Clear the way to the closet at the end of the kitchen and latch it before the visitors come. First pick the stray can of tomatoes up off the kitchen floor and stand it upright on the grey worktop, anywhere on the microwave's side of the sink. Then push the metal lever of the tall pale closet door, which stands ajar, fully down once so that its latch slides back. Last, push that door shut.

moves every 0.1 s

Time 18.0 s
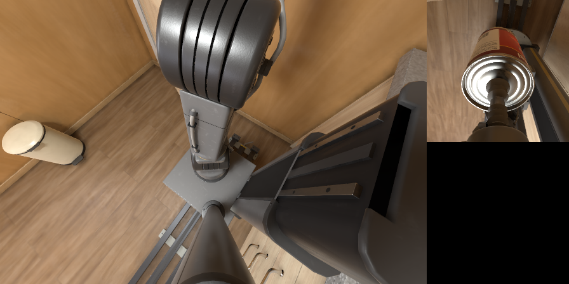C568 R531548361500600500597500475000e499530286

hold
hold
hold
B500500499
B500499493
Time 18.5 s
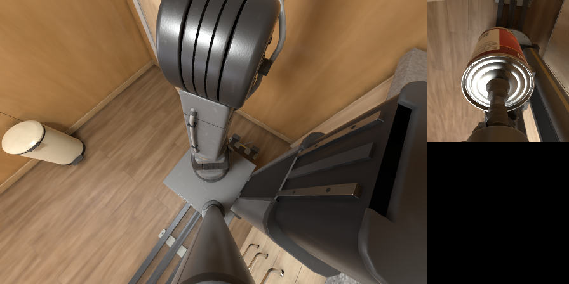C568 R531548361500600500597500475000e499530286

B500496484
B500494474
B500492465
B500491456
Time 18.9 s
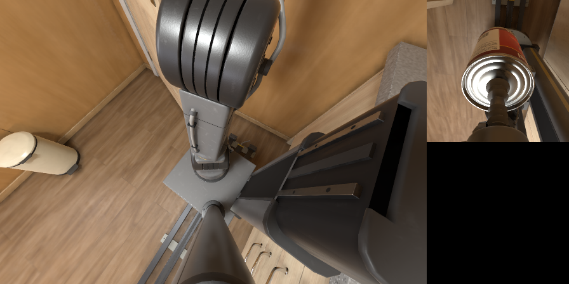C568 R531548361500600500597500475000e499530286

B501489448
B502487442
B502486436
B503485430
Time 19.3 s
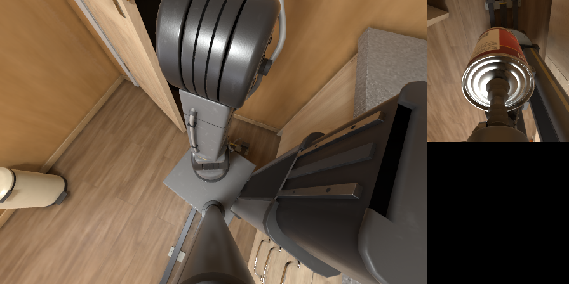C568 R531548361500600500597500475000e499530286

B504484426
B505483424
B507483422
B508483421
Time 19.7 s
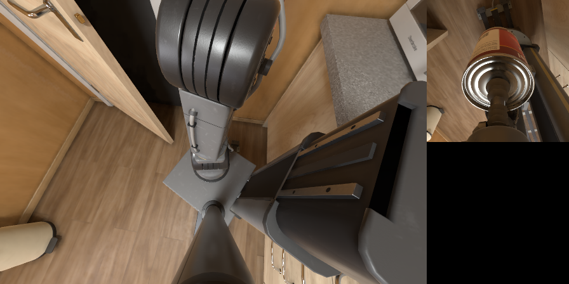C568 R531548361500600500597500475000e499530286

B509483422
B509485424
B509486426
B510488430
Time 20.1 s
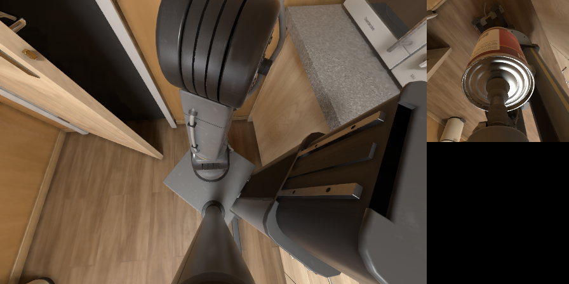C568 R531548361500600500597500475000e499530286

B510490436
B509491442
B508492448
B507494456
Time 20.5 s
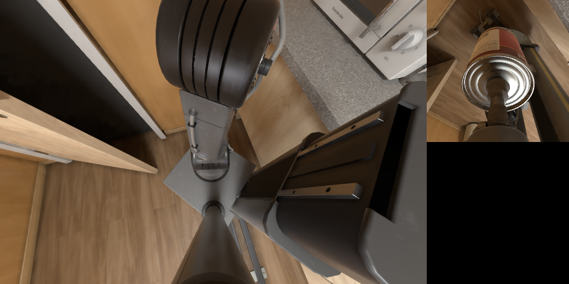C568 R531548361500600500597500475000e499530286

B506496465
B505497474
B503498483
B501499492
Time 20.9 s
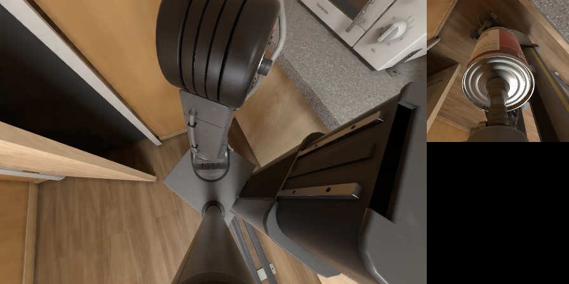C568 R531548361500600500597500475000e499530286

hold
hold
hold
R510498502500499500500
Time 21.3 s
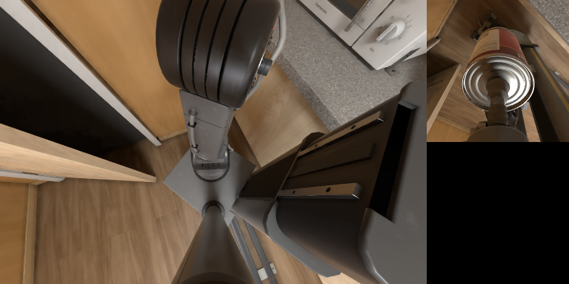C568 R531548361500600500597500475000e499530286

R522498504500497500500
R534499507500495500500
R543498509500494500500
R548499511500493500500
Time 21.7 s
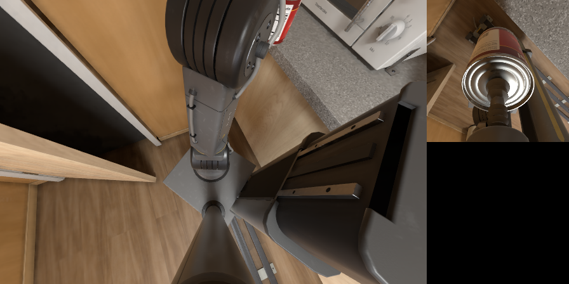C568 R546547364499600500598501482000e501531297

R550500510500492499500
R550503510500493499500
R547507510500494500500
R535516507501495500500
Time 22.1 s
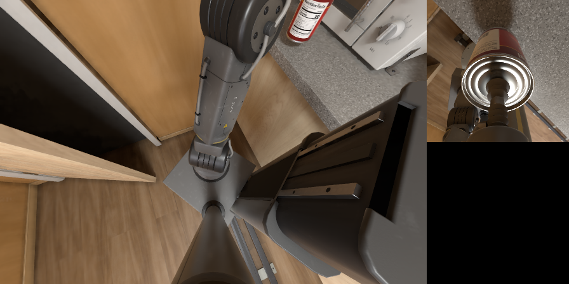C568 R567549369499600500600501493000e510537314

R520524504501497499500
R508520501500499499500
R502513500
R500509500
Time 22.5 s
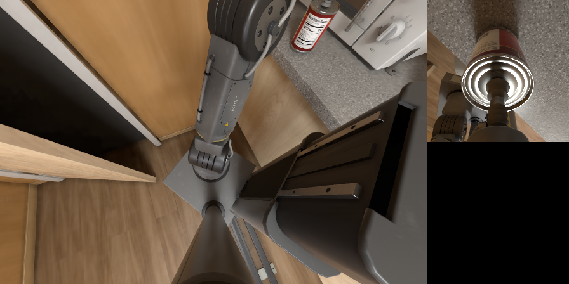C568 R573558370500600500600500496000e511537315

R499506500
R499503500
hold
hold
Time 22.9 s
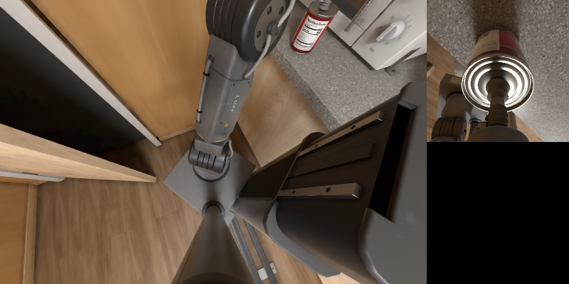C568 R573559370500600500600500496000e511537315

R499504500500500500530
hold
hold
hold
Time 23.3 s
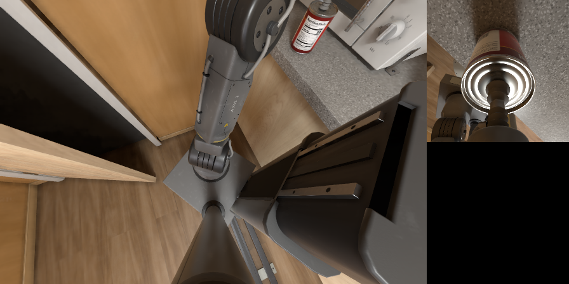C568 R573560370500600500600500496040e511537314

hold
hold
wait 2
R500489500500497500500
R497478500500493500500
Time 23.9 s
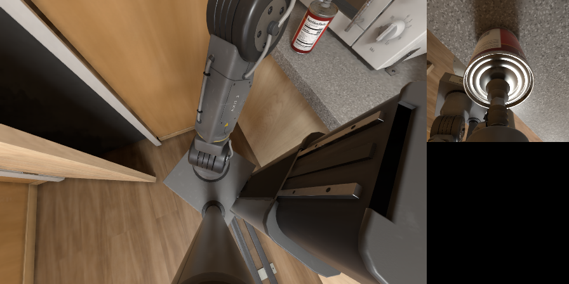C568 R573557370500600500600500499040e511537315

R484474500500489497500
R470474500500487493500
R457482501499486491500
R450491501499485489500
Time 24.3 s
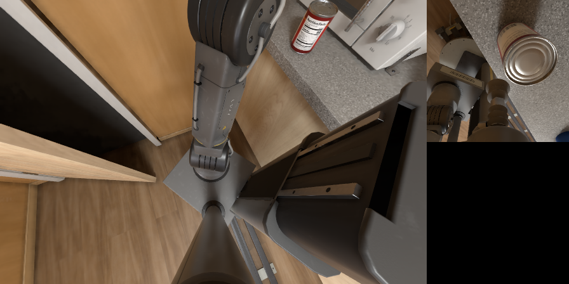C568 R558548370511599500597489519040e505534308

R446495501500485488500
R446495501500486488500
R446495502500486489500
R446495501500485489500
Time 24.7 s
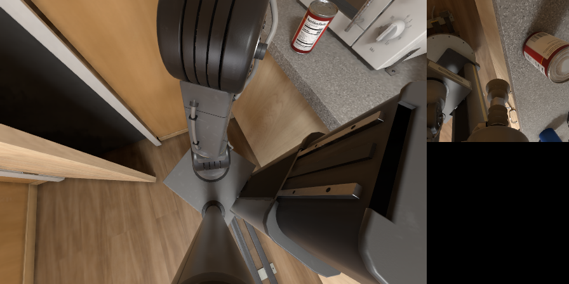C568 R537546371527596505589473538040e499530291

R446496501500485488500
R446496500500486488500
R447497499500486489500
R449497497500486489500
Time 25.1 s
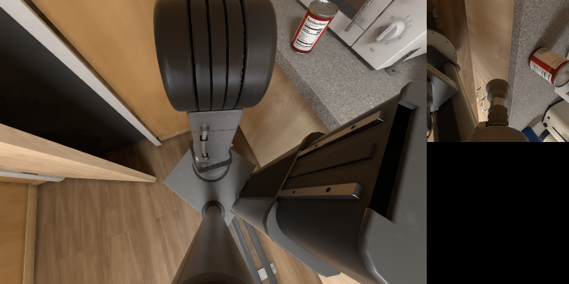C568 R510544370544589514569457558040e498530282

R450498495500485489500
R451499494501485490500
R453500492502485490500
R454500489502484490500
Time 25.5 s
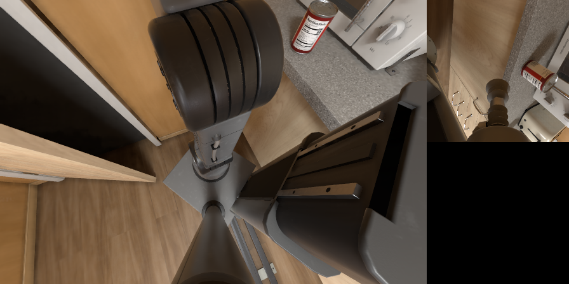C568 R488544367553580527546446570040e498530279

R456501487502484490500
R457502485502485491500
R458503483502485491500
R460504481502484491500
